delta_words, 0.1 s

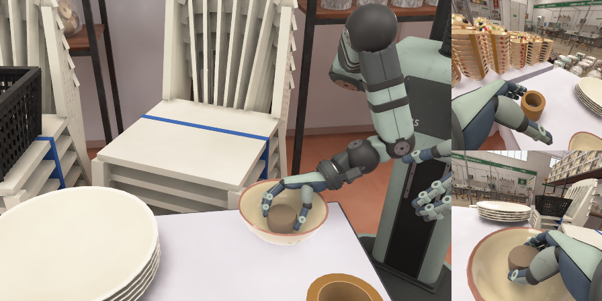R 110 551 654, -41 71 -57, -89 -18 42, 52, tips 13 8 105, 17 71 105, 3 73 105, -10 70 102. L 269 352 499, -77 61 21, 16 -12 98, 81, tips 13 10 103, 18 -89 104, 3 -89 105, -11 -90 102. Camera 594, 0 52 86, 100 0 0

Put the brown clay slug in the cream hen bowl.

R up 1 open 1t500499500i500501500m500501500r500501500 L right 0 tipaway 0
